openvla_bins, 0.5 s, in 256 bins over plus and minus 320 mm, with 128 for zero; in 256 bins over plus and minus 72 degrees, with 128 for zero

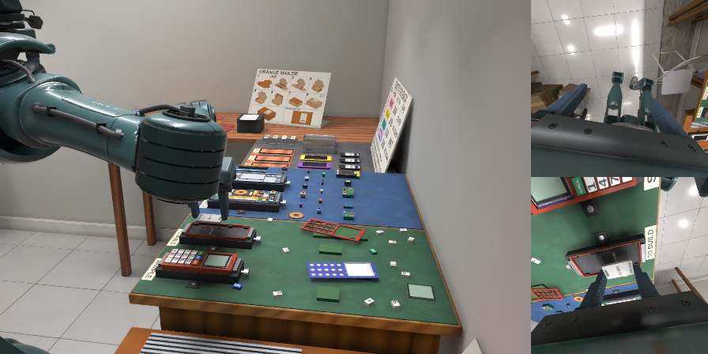R -108 68 894, 5 78 62, -99 -6 15, 48. L -560 -211 1042, 0 94 34, 88 16 -44, 110. Base. Camera 428, 0 -94 -34

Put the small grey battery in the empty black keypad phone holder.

129 134 127 128 129 128 104 128 128 128 128 128 128 255 128 128 128
